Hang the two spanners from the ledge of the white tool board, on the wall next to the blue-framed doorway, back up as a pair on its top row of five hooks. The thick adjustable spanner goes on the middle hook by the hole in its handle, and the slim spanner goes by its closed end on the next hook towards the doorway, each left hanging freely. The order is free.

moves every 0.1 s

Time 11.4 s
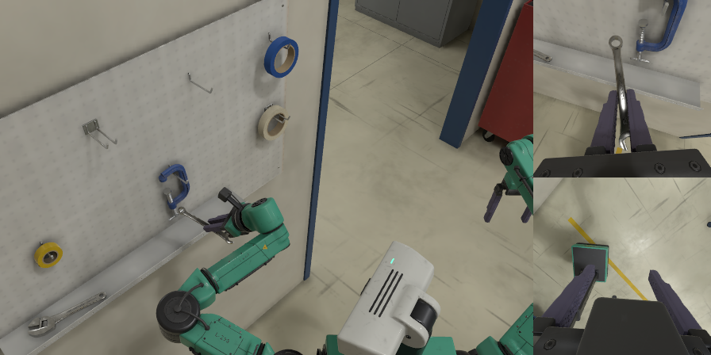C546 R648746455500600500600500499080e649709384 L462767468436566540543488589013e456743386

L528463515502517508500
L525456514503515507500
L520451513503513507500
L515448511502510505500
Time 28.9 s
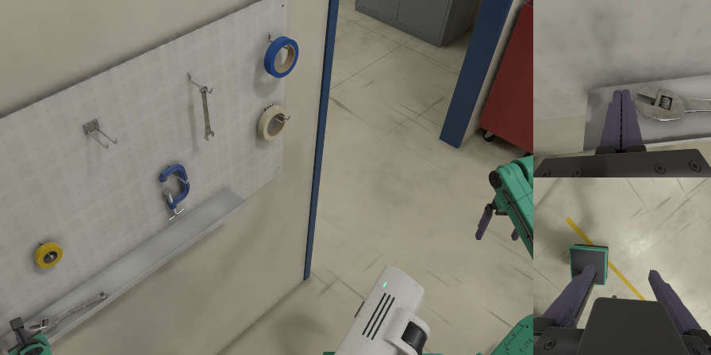C546 R648763455500600500600500499080e649727385 L345805410445556562574500567000e450763357

L520498507500506500500
L523498505500509500500
L524498504501510500500
L524499505501509500500
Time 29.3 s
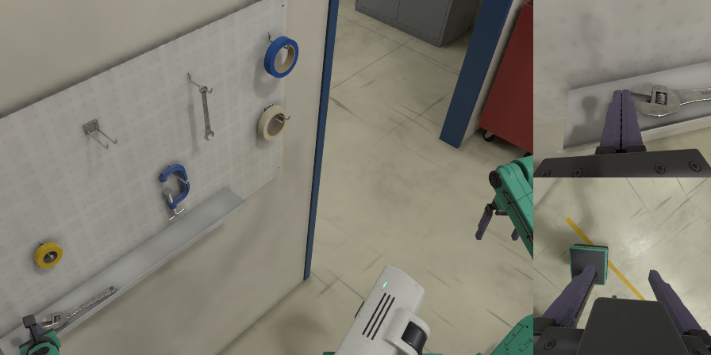C546 R648763455500600500600500499080e649727385 L354805414453556568582500557000e452756351

L524499508500509500500
L524499512500508500500
L523499516500505500500
L523500518500503500500
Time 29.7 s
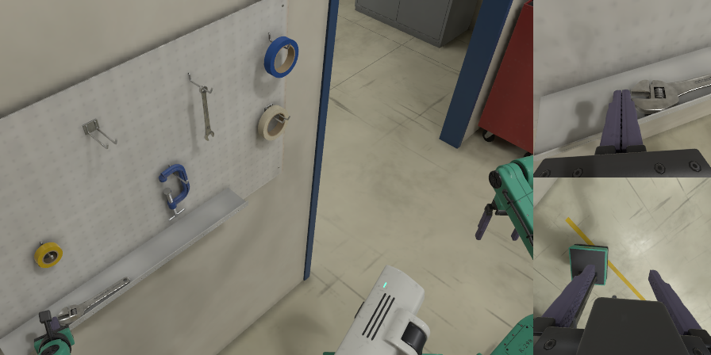C546 R648763455500600500600500499080e649727385 L364805420460556573588500548000e453752347

L523499519500502499500
L523498519500502499500
L522498519500502500500
L520498517500502500500
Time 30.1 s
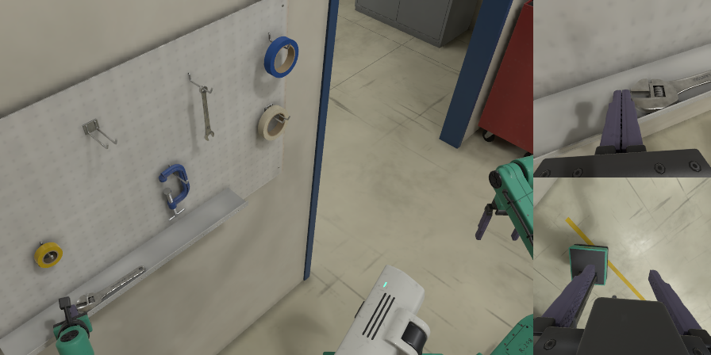C546 R648763455500600500600500499080e649727385 L373805429462556574589500546000e455749345

L513499510
L505499502500501500500
hold
hold
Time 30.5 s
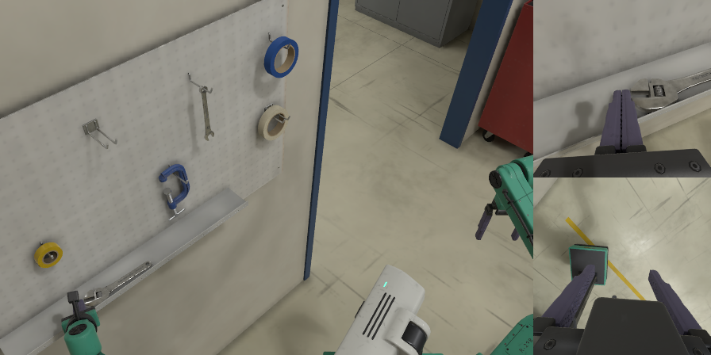C546 R648763455500600500600500499080e649727384 L376805432463556574590500544000e455749345

hold
hold
L507499503500493500500
L513500508499486499500
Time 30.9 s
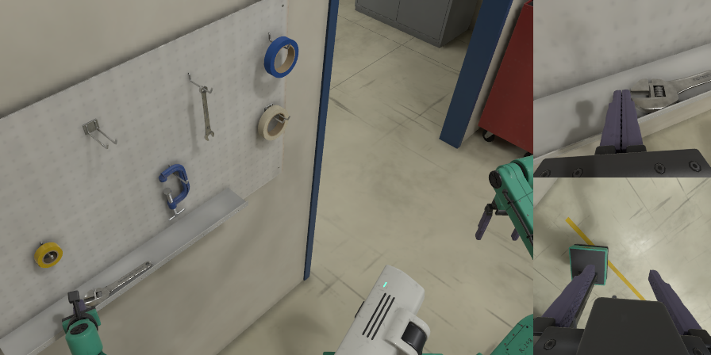C546 R648763455500600500600500499080e649727384 L377805432460556572588500548000e456748344

L516499509499484499500
L518499510499484499500
L519499512499485499500
L520499513499487499500e503490511
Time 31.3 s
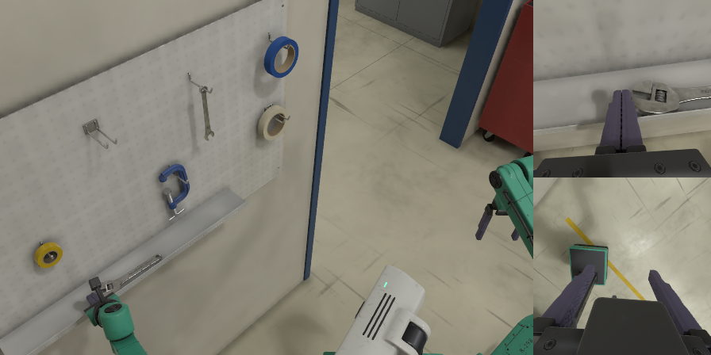C546 R648763455500600500600500499080e649727385 L383805437446558561575500566000e458741347

L523500516500491500500e501495510
L524500518500495500500e499497512
L523499520500497500500e498499513
L524499520500497499500e498501513
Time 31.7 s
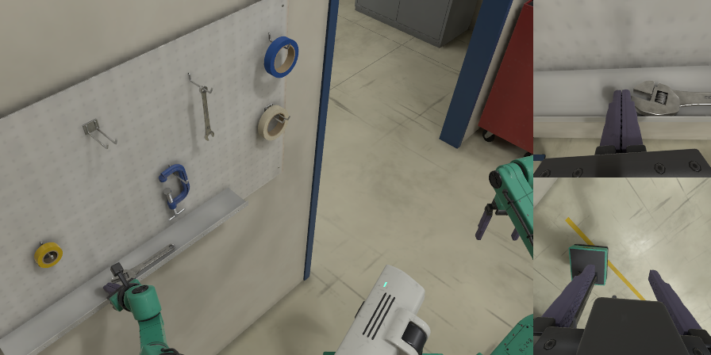C546 R648763455500600500600500499080e649727384 L394805446439558553566500575000e458740351

L524499520500497499500
L524498520500497500500
L522499520500497500500
L520499517501498500500
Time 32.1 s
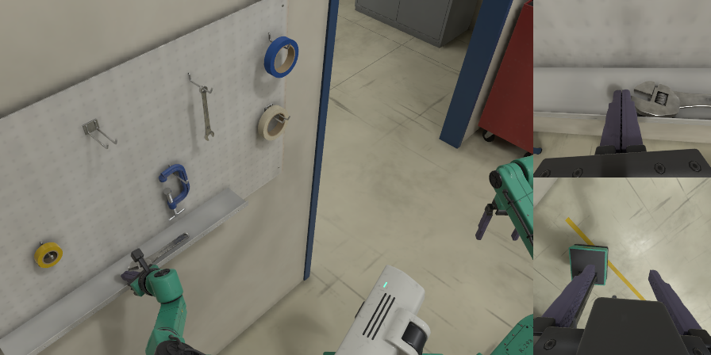C546 R648763455500600500600500499080e649727384 L403805454437559550562500578000e456741358

L512499509501499500500
L504498502
hold
hold
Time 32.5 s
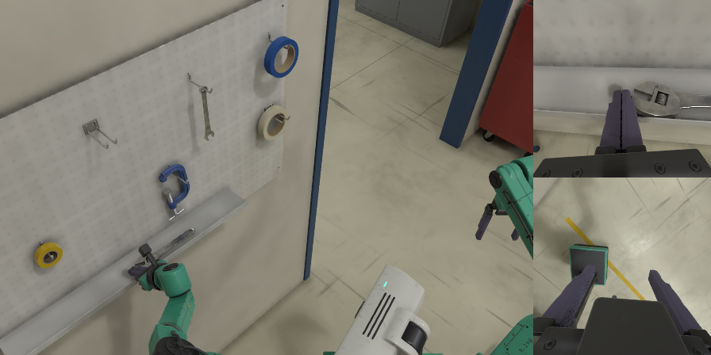C546 R648763455500600500600500499080e649727384 L407805458436559549561500579000e456742359

hold
hold
L501488497
L505478498499501500500
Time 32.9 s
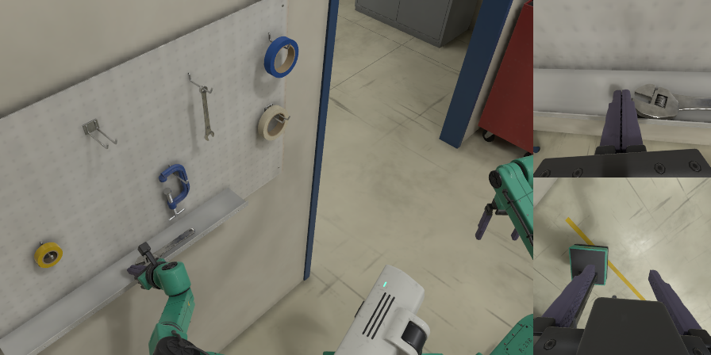C546 R648763455500600500600500499080e649727384 L407803457436559550561500579000e457741359

L519481507498503498500
L534490518497504496500
L541496525496505496500
L543500527495505496500
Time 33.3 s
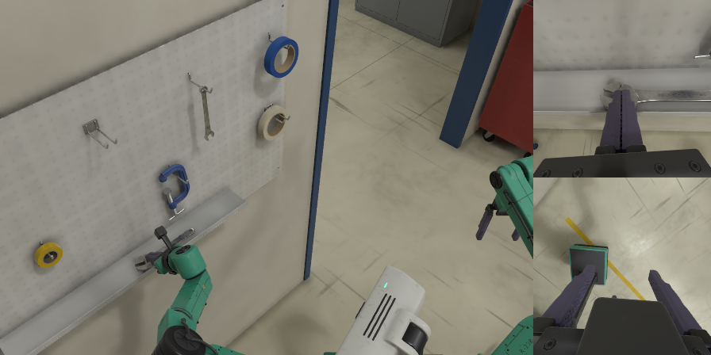C546 R648763455500600500600500499080e649727384 L421798466442564550566501575000e458738363

L543500527496506495500
L540501525497506495500
L527505520498504496500
L512510514499502498500
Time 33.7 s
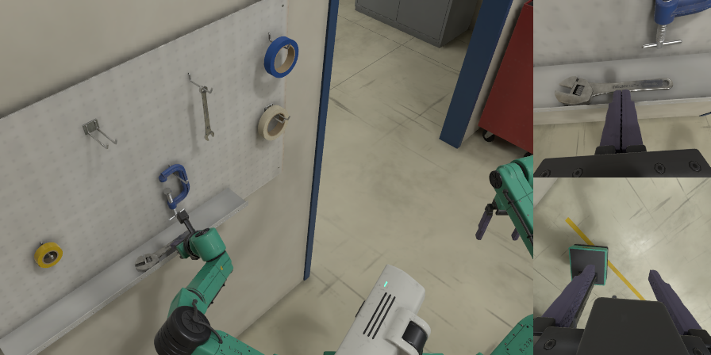C546 R648763455500600500600500499080e649727384 L435799476449570550571500571000e460738373

L501512510
L496512507500501500500
L493508506500503500500
L492504506500505500500
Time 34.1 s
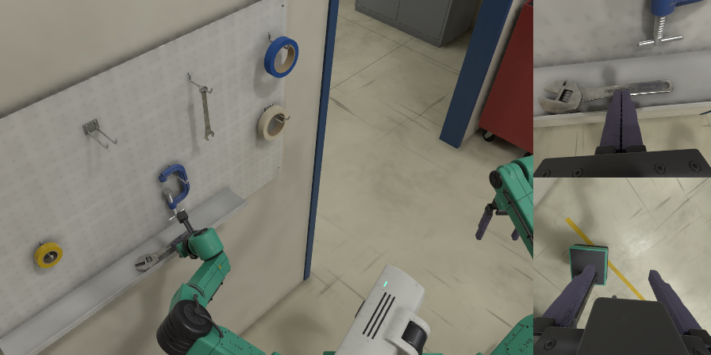C546 R648763455500600500600500499080e649727384 L434805480451571551572501569000e460740378

L492501507501509500500
L493499507501512500500
L497490502502510500500
L501480496505508501510
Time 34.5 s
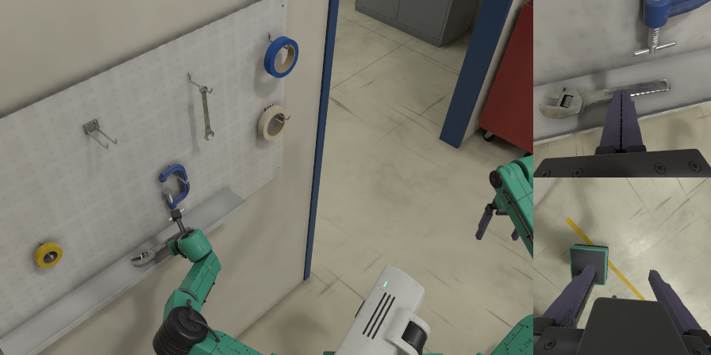C546 R648763455500600500600500499080e649727384 L431802483459569560582499557000e458742376

L501480494507510503500
L498484495509513504518
L495488497510514504500
L493491499510514504509
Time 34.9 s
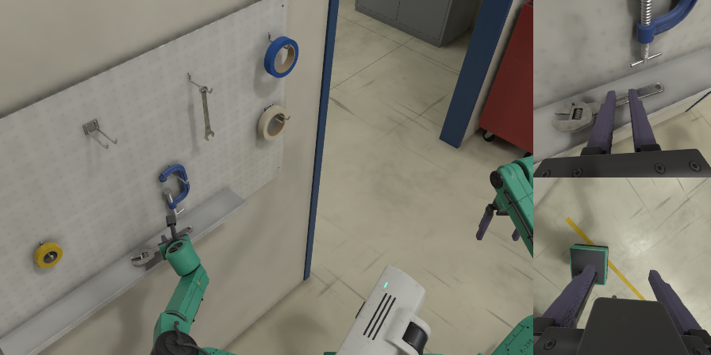C546 R648763455500600500600500499080e649727384 L430796481468559574591498542018e455746364

L493493500509514504500
L494493499508514504506
L495494498506515503500
L496494496504516503504
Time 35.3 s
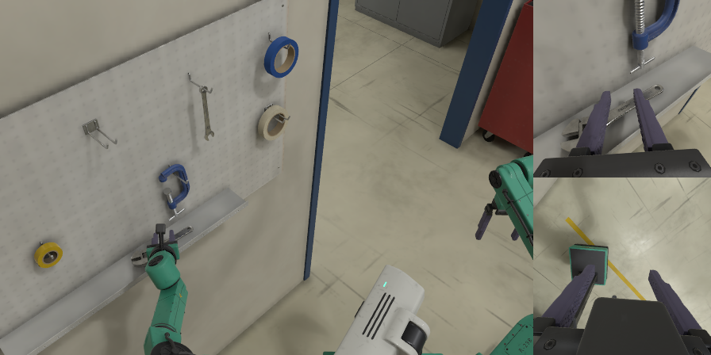C546 R648763455500600500600500499080e649727385 L428794482483549586598499520033e454747359

L496495495501517503500
L498496496499517503500
L500497497497517503500
L500499496495517503500
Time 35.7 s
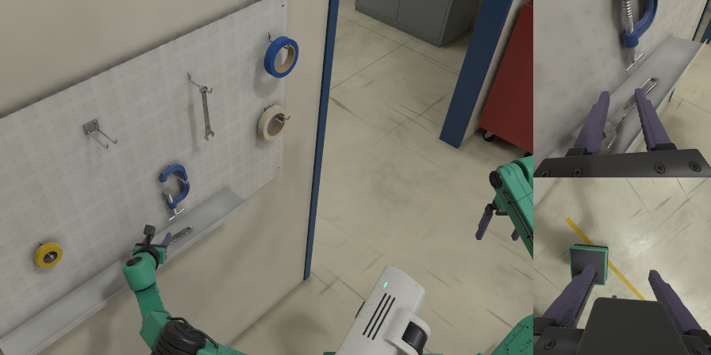C546 R648763455500600500600500499080e649727384 L426793480505550586600505492037e458738366

L501499496494516502500
L501499495494516502500e506501527
L501500494493516502500
L501500494493516502500
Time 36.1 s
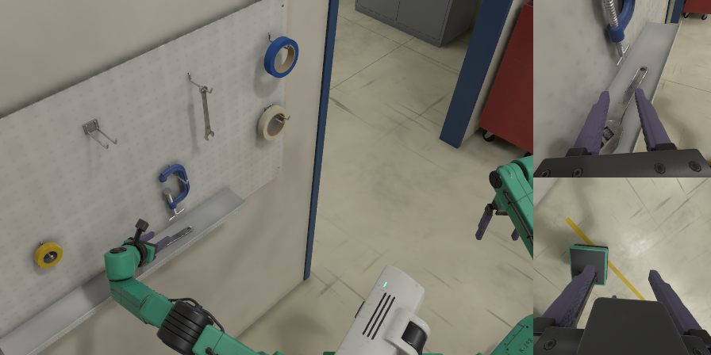C546 R648763455500600500600500499080e649727384 L425793478523559577594506467037e461738378

L501500494493515503500
L500501494494513502500
L501500495497508501500
L501499497499503501500
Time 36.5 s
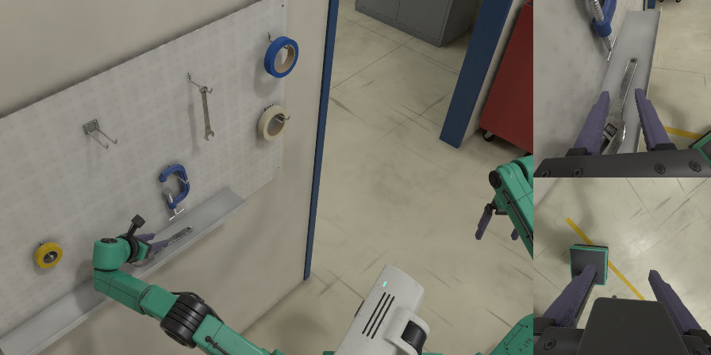C546 R648763455500600500600500499080e649727384 L425794477533566568588505452037e460746386

hold
hold
hold
hold
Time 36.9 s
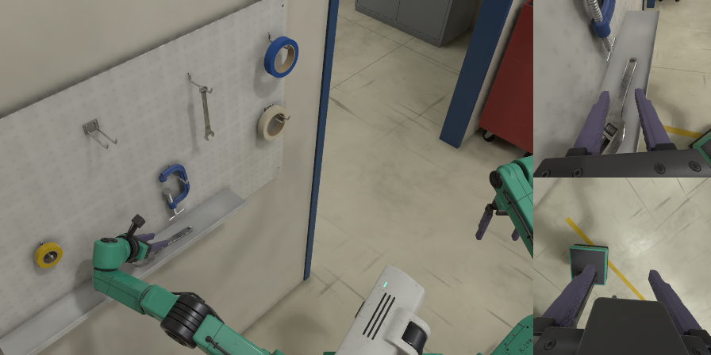C546 R648763455500600500600500499080e649727384 L425794476533566568588505452037e460746386

L505508506501502500503
L509517513501505501504
L509521515501505502500
L509520514501505502500
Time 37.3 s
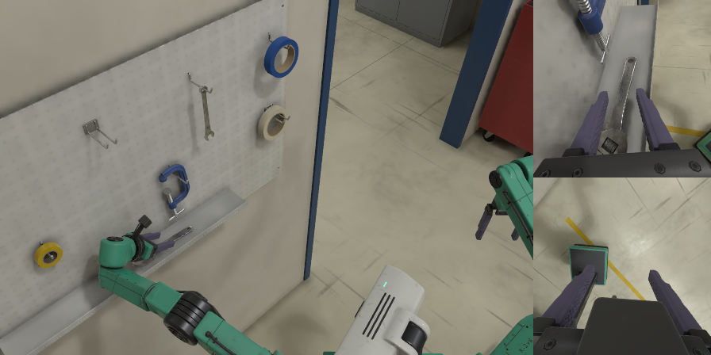C546 R648763455500600500600500499080e649727384 L428801482536566566584508447041e461752391

L506517509
L503513503501501501500
L502506500
hold
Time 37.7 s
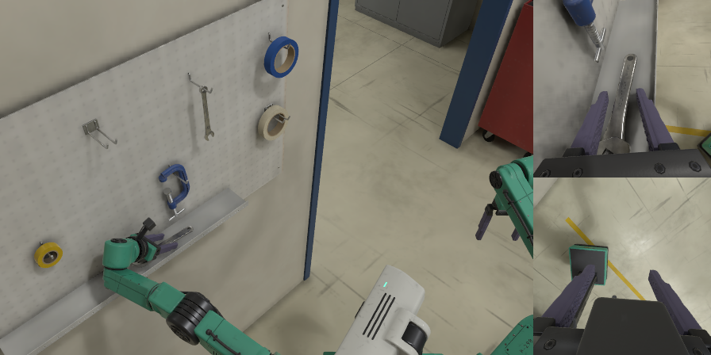C546 R648763455500600500600500499080e649727384 L429805484537565566583509445040e461757394

hold
L501502499500501500485
hold
L502503499499500500500
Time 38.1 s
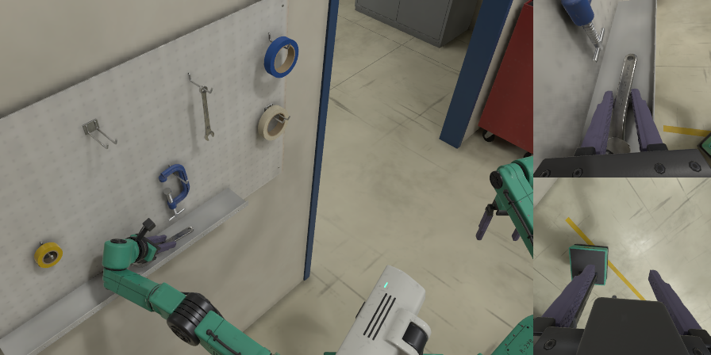C546 R648763455500600500600500499080e649727384 L429806484538565566582509444026e461758394

L501502499
hold
hold
L500502499500500501474
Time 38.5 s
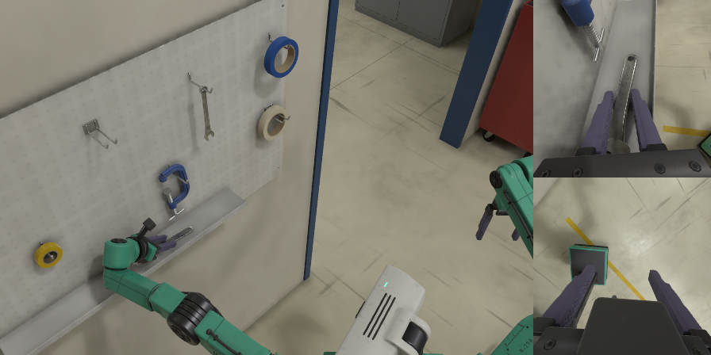C546 R648763455500600500600500499080e649727384 L430806485538565566582509444022e461758394

hold
hold
L500502499499499500500
hold
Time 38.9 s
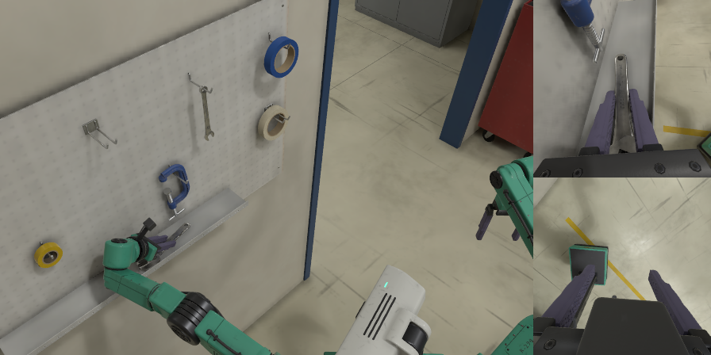C546 R648763455500600500600500499080e649727384 L430806485538565566583509444021e461758394

hold
hold
L500490498
L500479498
L501477499
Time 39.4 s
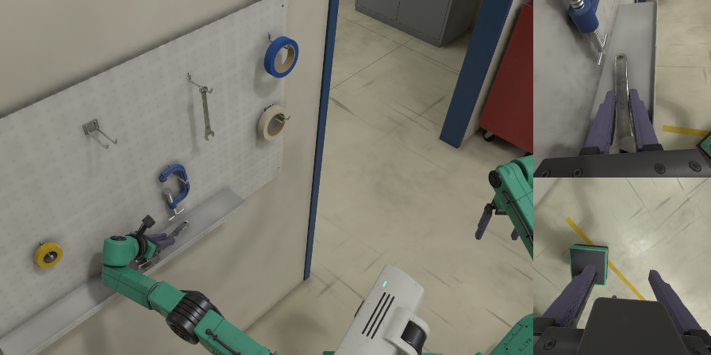C546 R648763456500600500600500499080e649727384 L429802485537565566583509445021e461756394

L503483496
L508487490
L515486484501499500500e501462478
L522481478502498500500e505453468
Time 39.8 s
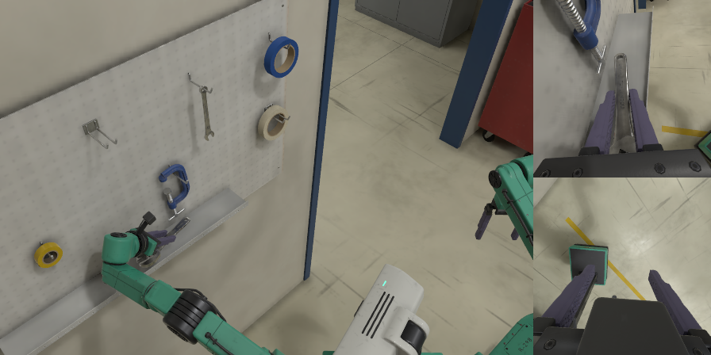C546 R648763455500600500600500499080e649727384 L432796482537565567583509446021e461746388

L525475474503496500500e508455462
L525472473505494499500
L523472473507490498500
L517475476509488498500e503488443
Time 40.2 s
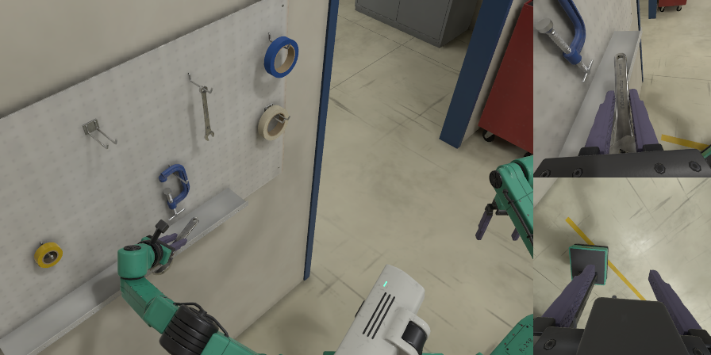C546 R648763455500600500600500499080e649727384 L441787472531560574588512454021e465729367

L511480481510487498500e499501447
L506483486510486497500
L504485489511485497500
L503487489511485498500
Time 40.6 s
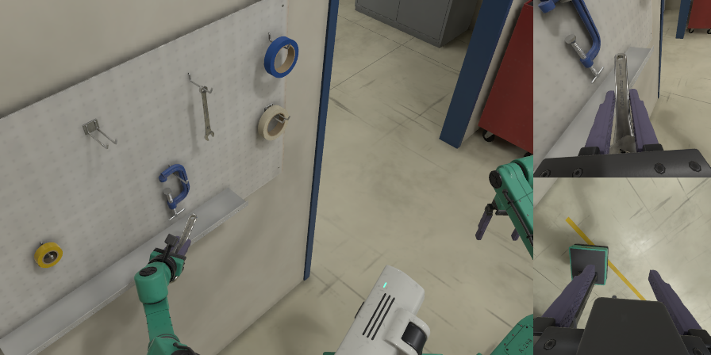C546 R648763455500600500600500499080e649727385 L445779464513545589597514479021e465732345

L503487487510486498500
L503484486510485498500
L502482486511485498500
L501478486511485499500
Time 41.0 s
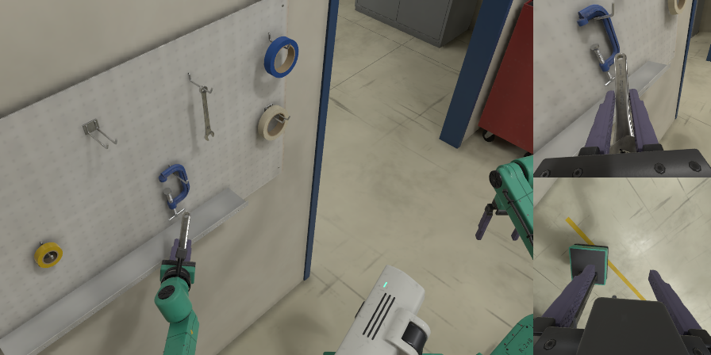C546 R648763455500600500600500499080e649727385 L446774460495532595599513501021e462750328

L499473486510485499500
L496467485509484499500
L494461483509484499500
L492454482508484500500e501503497
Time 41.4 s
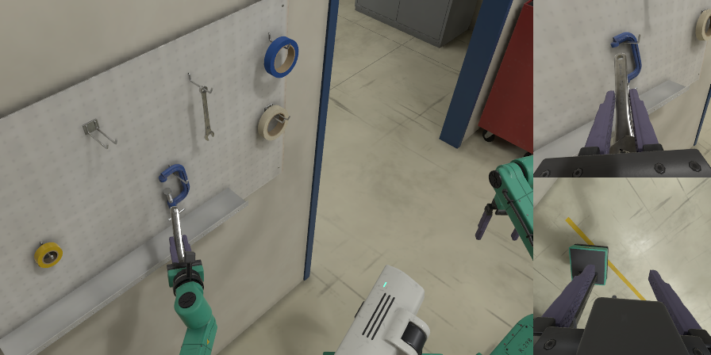C546 R648763455500600500600500499080e649727385 L445759452470517594595509529021e462762323

L489449481506485500500e499498501
L487447482504487500500
L486447484503489501500
L487447485502490501500e498483509
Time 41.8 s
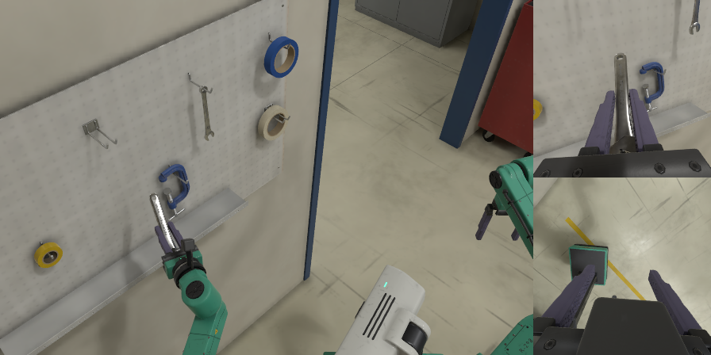C546 R648763455500600500600500499080e649727385 L439738445452512587587507548021e463757324

L487447485502490501500
L487447486502490501500
L487448486501490501500
L487447488501490502500
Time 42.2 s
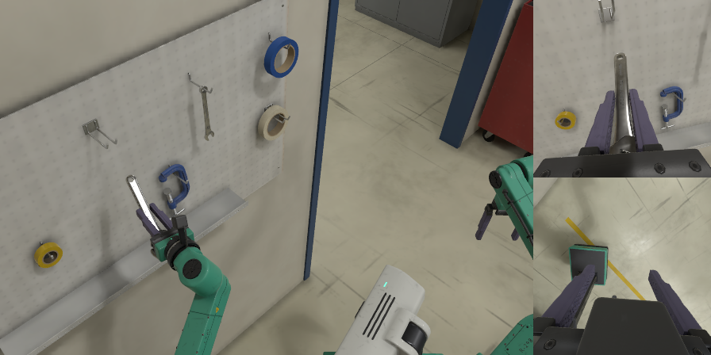C546 R648763455500600500600500499080e649727384 L434718440440511579580507559021e462749330

L487446492502490502500
L488450496502491501500
L489457499502492502500
L494469499502494502500
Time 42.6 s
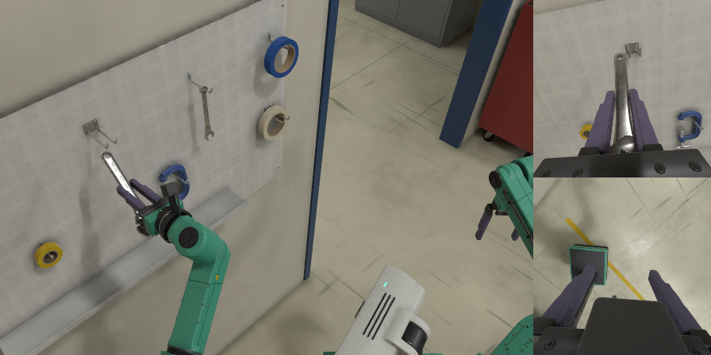C546 R648763455500600500600500499080e649727384 L427697438429510570571507571021e464735338

L499484498
hold
hold
hold
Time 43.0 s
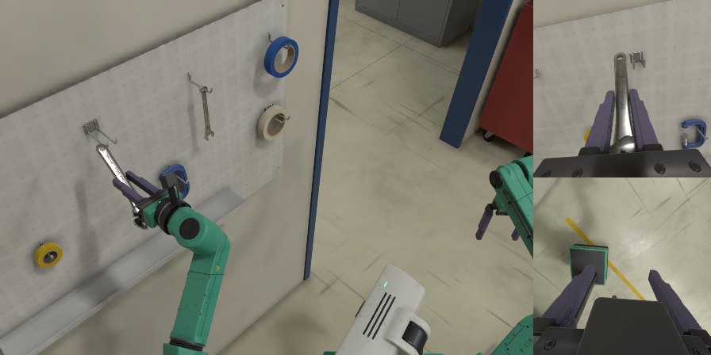C546 R648763455500600500600500499080e649727384 L426691438426508567568507573021e465733340

hold
L504498506499500500500
L506498513498500499500e501493514
L505500515e497496517
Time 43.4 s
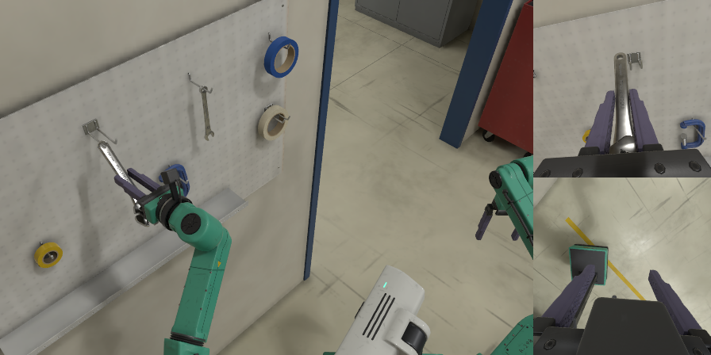C546 R648763455500600500600500499080e649727385 L427691441426510567568508573021e466731343

L504502513499500499500e497498513
L501504507e498499507
L499506501
L498506499
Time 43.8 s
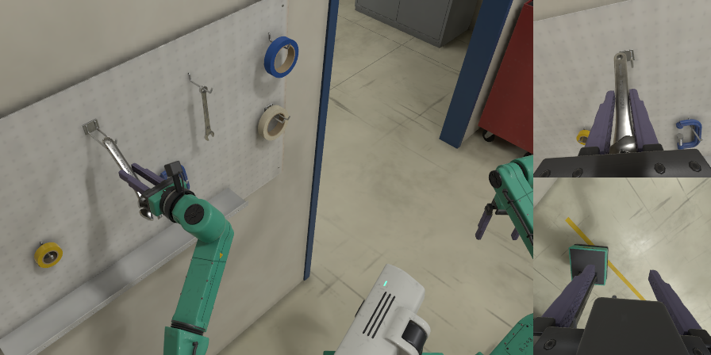C546 R648763455500600500600500499080e649727384 L427694446426511567568508573021e464732346

L499506500
L500503500
hold
hold
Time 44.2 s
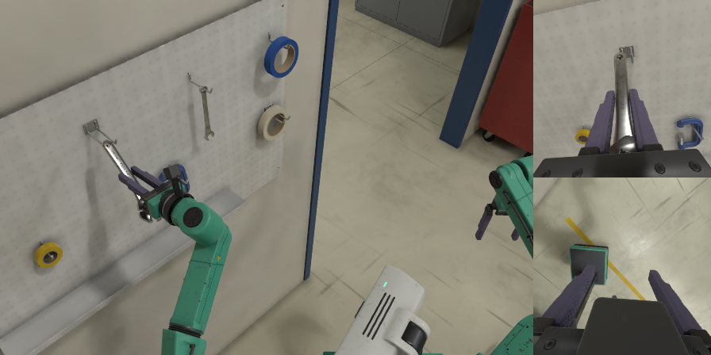C546 R648763455500600500600500499080e649727384 L427696446427511567568508573021e464733346

hold
hold
hold
L500498497
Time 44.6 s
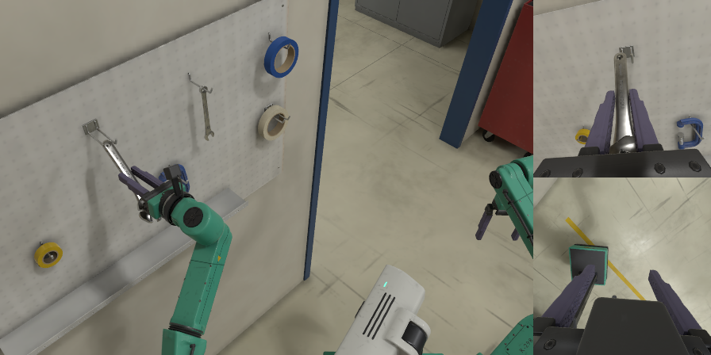C546 R648763455500600500600500499080e649727384 L427695446426511567568508573021e464733346

hold
hold
L501499498
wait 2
L498503499503500502500
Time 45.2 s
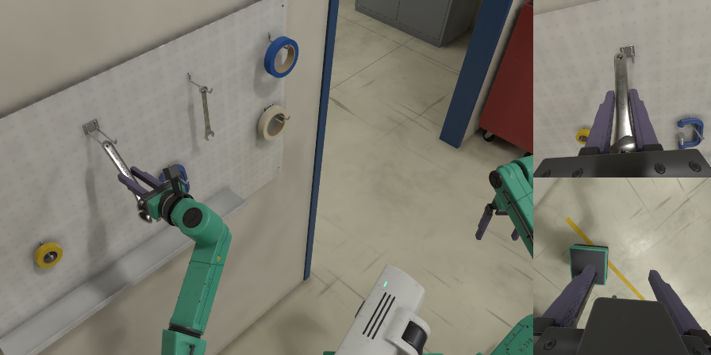C546 R648763455500600500600500499080e649727384 L426696446426511567568508573021e464733346

L497507501506500505500
L495510504509500508500
L494511505511500511500
L494510506512500512500
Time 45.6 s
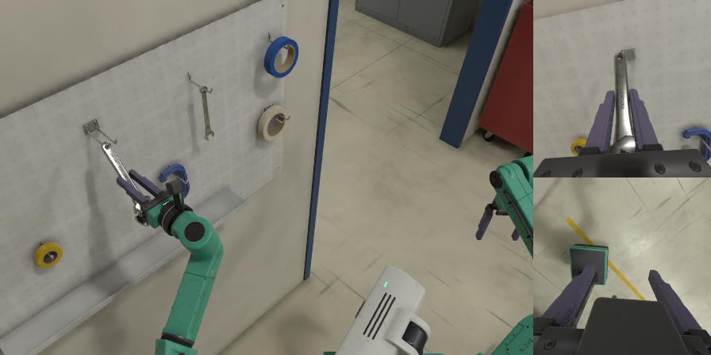C546 R648763455500600500600500499080e649727384 L424700448426494567567507574021e458743345

L494509506513499512500
L494507506513499512500
L494505507512500512500
L493504507512500512500
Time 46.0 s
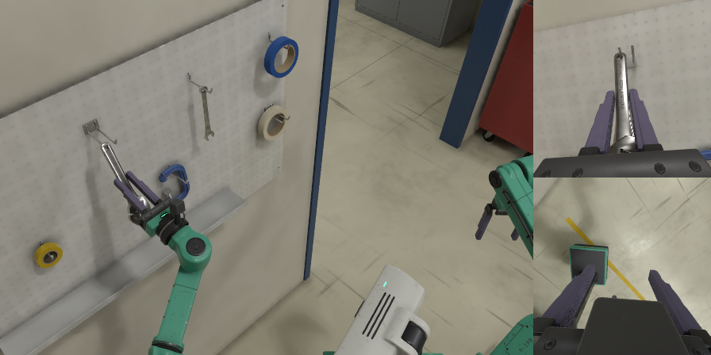C546 R648763455500600500600500499080e649727384 L421704451429468563566504575021e453753347

L492504508513500512500
L491503510513500512500
L491503511512500512500
L491502511512500511500
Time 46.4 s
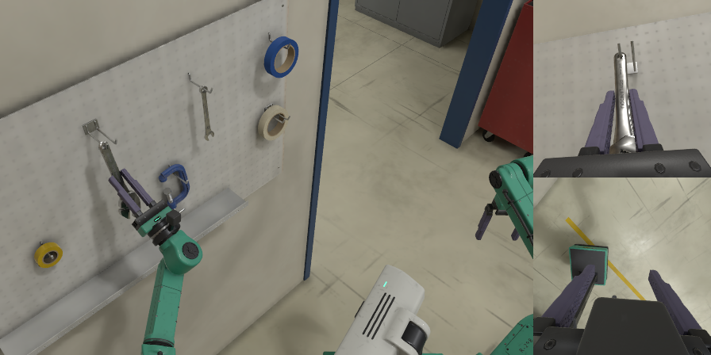C546 R648763455500600500600500499080e649727384 L416706456437444555565501576021e451759353

L491502510511500510500
L491502510509500509500
L492501508508500508500
L496500504
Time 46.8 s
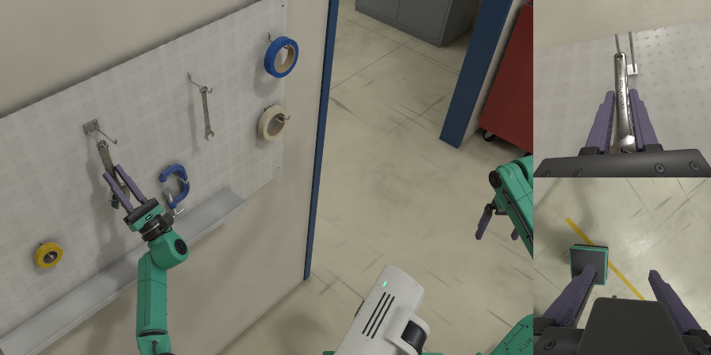C546 R648763455500600500600500499080e649727384 L411708462446429545565499576021e450766364

L500499500501500501500
hold
hold
L501499498500500500524
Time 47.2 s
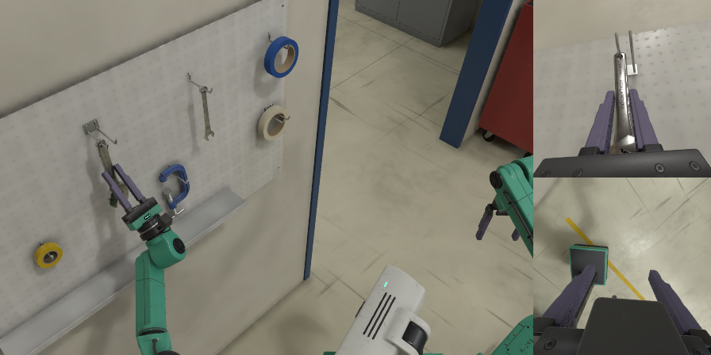C546 R648763455500600500600500499080e649727384 L411708462447428544565499576021e450767365

hold
hold
hold
L502499497500500500503
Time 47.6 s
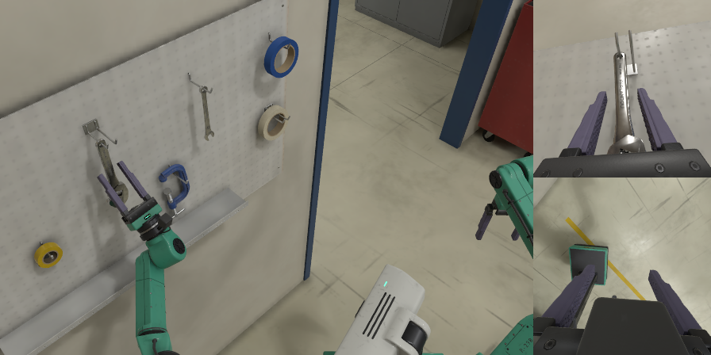C546 R648763455500600500600500499080e649727384 L411708462447428545565499576045e450767365

L508501491
L515504484501500501505
L521506479
L523508476500500500504
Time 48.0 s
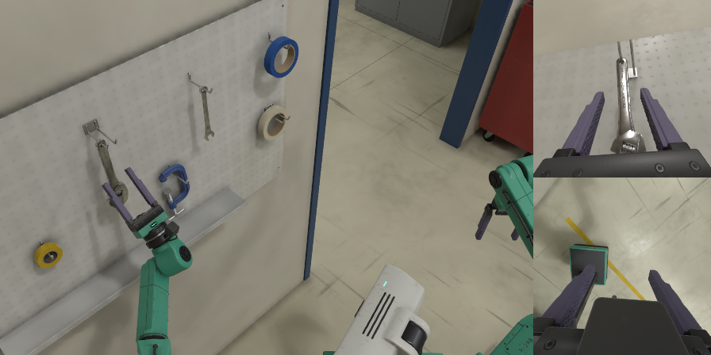C546 R648763455500600500600500499080e649727384 L417710456447428544565499576053e450762358

L523509474
L523508475500500500503
L521507478
L517506482
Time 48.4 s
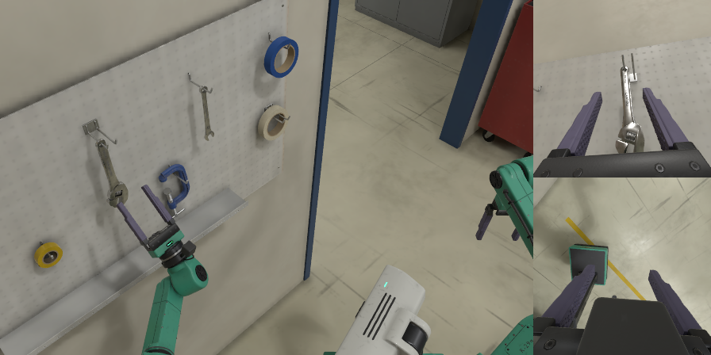C546 R648763455500600500600500499080e649727384 L425714447447428545565499576060e453755347

L510503490
hold
hold
hold
